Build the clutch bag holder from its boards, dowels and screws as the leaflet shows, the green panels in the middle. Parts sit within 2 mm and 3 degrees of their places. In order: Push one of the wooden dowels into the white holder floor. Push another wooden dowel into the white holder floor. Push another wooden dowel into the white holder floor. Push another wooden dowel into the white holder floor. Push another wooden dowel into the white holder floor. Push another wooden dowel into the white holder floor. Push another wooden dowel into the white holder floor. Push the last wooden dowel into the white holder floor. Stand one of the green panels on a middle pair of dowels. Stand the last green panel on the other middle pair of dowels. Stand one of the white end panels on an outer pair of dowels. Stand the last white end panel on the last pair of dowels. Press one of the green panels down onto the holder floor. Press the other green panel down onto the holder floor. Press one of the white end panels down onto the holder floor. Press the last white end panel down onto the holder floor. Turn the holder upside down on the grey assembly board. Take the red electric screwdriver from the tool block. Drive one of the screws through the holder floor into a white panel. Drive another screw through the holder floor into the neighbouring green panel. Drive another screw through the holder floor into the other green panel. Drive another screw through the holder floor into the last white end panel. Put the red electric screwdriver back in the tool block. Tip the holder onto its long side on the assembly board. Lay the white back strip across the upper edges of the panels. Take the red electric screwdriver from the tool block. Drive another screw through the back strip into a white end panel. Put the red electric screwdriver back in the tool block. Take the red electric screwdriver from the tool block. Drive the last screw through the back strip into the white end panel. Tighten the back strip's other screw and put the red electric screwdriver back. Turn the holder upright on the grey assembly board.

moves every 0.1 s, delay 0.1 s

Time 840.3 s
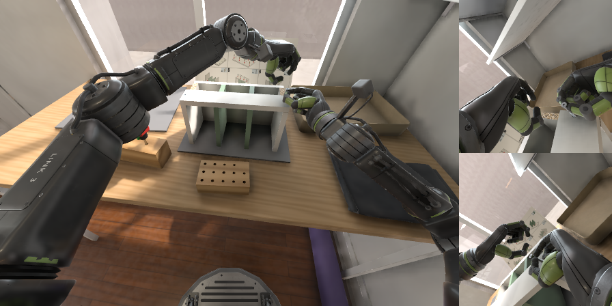C548 R543561364421502562562505578000t518537606i519553608m506544567r490541560l478540554e618590271 L546557380541589519420545461007t518469606i518437608m506456574r491460566l479461559e452544314 E500547

R499499497
R499499497
hold
hold
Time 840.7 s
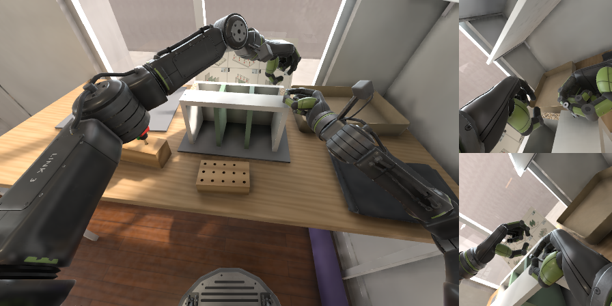C548 R542561363421502562562505578000t518537606i519553608m506544567r490541560l478540554e618590271 L546557380541589519420545461007t518469606i518437608m506456574r491460566l479461559e452544314 E500547

hold
hold
R499499500
R499499501
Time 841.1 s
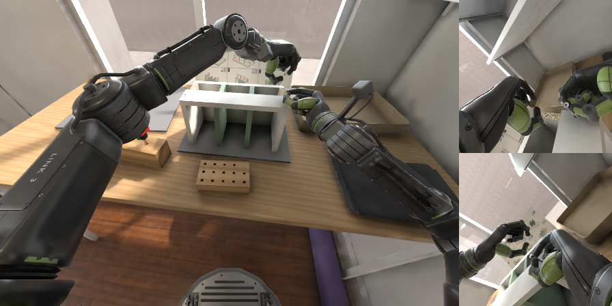C548 R542561363421502562562505578000t518537606i519553608m506544567r490541560l478540554e618590271 L546557380541589519420545461007t518469606i518437608m506456574r491460566l479461559e452544314 E500547

hold
hold
hold
R499498500
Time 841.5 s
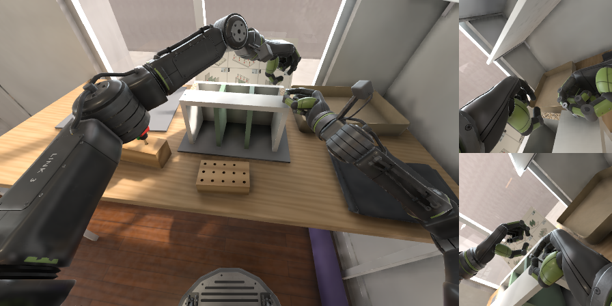C548 R542561364421502562562505579000t518537606i519553608m506544567r490541560l478540554e618590271 L546557380541589519420545461007t518469606i518437608m506456574r491460566l479461559e452544314 E500547

R499498501
hold
hold
hold
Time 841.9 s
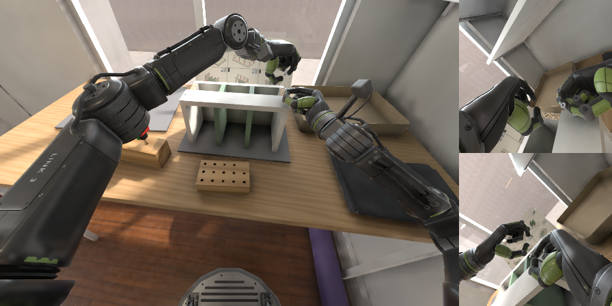C548 R542561364421502562562505578000t518537606i519553608m506544567r490541560l478540554e618590271 L546557380541589519420545461007t518469606i518437608m506456574r491460566l479461559e452544314 E500547

R500499500
hold
R499499500
hold
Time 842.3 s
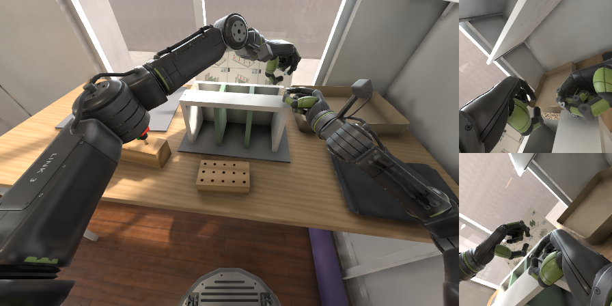C548 R543561365421502562562505578000t518537606i519553608m506544567r490541560l478540554e618590271 L546557380541589519420545461007t518469606i518437608m506456574r491460566l479461559e452544314 E500547

hold
hold
R499499498
R499499497
